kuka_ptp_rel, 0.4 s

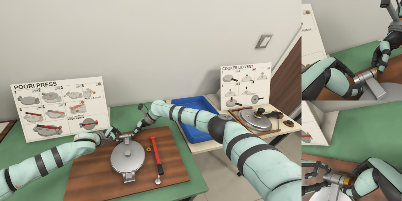R joints 68 32 -72 56 128 -63 73, 551 -35 44, -48 75 -45, 66 -2 -75, 10, tips 13 23 105, 13 54 105, 5 36 60. L joints 53 40 -65 90 41 -38 96, 550 33 45, 2 -59 -81, -100 3 -5, 11, tips 15 -22 104, 13 -55 105, 6 -37 60. Torso joints 270. Base. Head -13 33. Camera 133 -18 609, 75 -19 -63, -23 -97 2

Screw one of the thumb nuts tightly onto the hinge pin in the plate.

R: PTP_REL {A1 -5.13, A2 9.78, A3 -3.94, A4 25.36, A5 -53.23, A6 32.04, A7 17.48}
R: GRIP(11.3)
R: SET_thumb({thumb_x 0.8, thumb_y -1.4, thumb_z 0.4})
L: PTP_REL {A1 13.26, A2 -5.90, A3 -5.21, A4 -22.55, A5 60.35, A6 -17.47, A7 -23.59}
L: GRIP(12.3)
L: SET_index({index_x 0.0, index_y -1.3, index_z 0.1})
SET_base({forward 0.0, left 0.0, turn_left 0.05})
